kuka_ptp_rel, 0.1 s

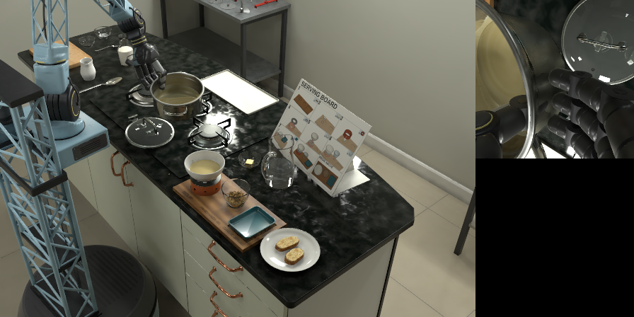R joints -44 12 -29 132 -28 43 -61, 508 15 231, 7 -41 -91, -12 90 -41, 3, tips 0 -20 175, 30 2 177, 0 7 177, -30 3 175. Torso joints 590. Base. Camera -680 -1660 1367, 56 57 -60, 71 -70 0

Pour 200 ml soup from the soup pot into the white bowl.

PTP_REL {A1 -1.23, A2 1.04, A3 0.81, A4 -1.11, A5 -0.01, A6 -0.20, A7 -0.73}
GRIP(0.0)
